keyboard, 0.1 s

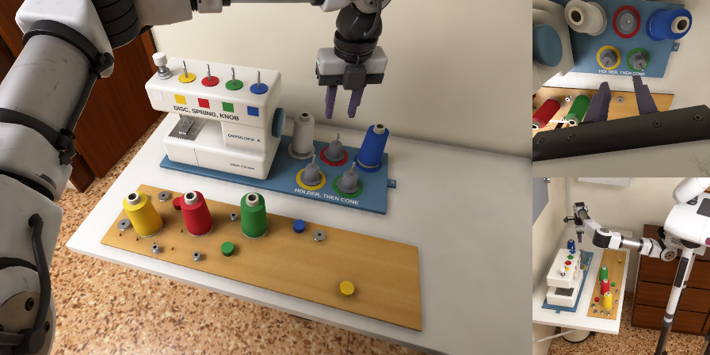R 143 371 491, 1 100 1, 100 -1 3, 34. Base. Camera 588, -1 76 65, 100 1 0

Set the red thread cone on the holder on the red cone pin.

> a21 s10
